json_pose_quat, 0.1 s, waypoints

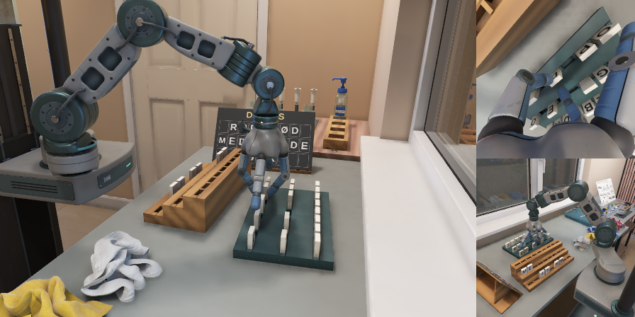R 594 7 81, 0 0 -100, 100 3 0, 19, tips 0 -19 158, 124 0 138, 0 19 158, -124 0 138. Base. Camera 718 -806 449, -21 92 -33, 97 23 1
{"arm": {"position": [0.594, 0.007, 0.081], "rotation": [0.001, -0.697, -0.717, 0.002], "gripper": 0.019, "thumb": [0.000, -0.019, 0.158], "index": [0.124, 0.000, 0.138], "middle": [0.000, 0.019, 0.158], "ring": [-0.124, 0.000, 0.138]}, "base": [0.000, 0.000, 0.000]}

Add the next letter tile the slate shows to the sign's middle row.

{"arm": {"position": [0.593, 0.007, 0.060], "rotation": [0.001, -0.696, -0.718, 0.002], "index": [0.125, 0.000, 0.137], "ring": [-0.124, 0.000, 0.137]}}
